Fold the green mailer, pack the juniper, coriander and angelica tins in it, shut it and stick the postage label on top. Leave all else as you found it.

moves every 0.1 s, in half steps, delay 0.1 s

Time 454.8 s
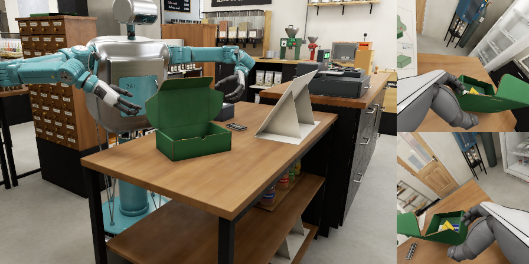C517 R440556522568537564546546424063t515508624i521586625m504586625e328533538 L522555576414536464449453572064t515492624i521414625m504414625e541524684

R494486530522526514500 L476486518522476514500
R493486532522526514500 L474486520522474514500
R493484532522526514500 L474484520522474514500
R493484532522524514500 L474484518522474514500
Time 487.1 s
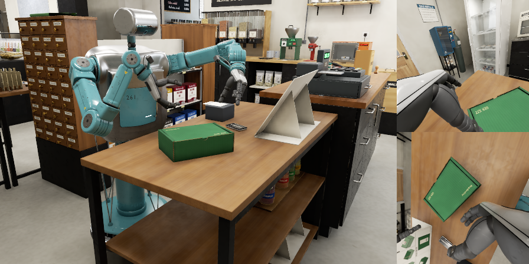C517 R476556562590520538488597477063t515508624i521586626m504586625e400582543 L526559542460586469453510588072t515512623i515394624m506456574e532517652

B479466563
B477463570
B475461574
B474459576
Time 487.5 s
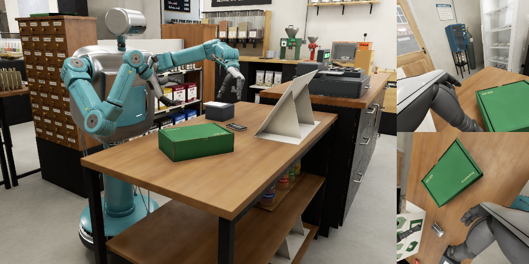C517 R475556575582520554493597475063t515508624i521586626m504586625e403582542 L528559565466586461437510577072t515512623i515394624m506456574e514517674

B475459576
B476461574
B477463569
B479467563
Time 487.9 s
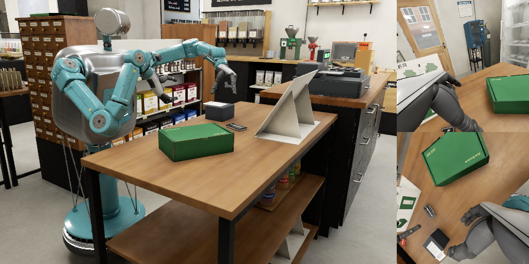C517 R471556591567520571499597474063t515508624i521586626m504586625e408582542 L524558593476586455421510561072t515512623i515394624m506456574e485517696

B481471555
B484477545
B488482533
B493489521
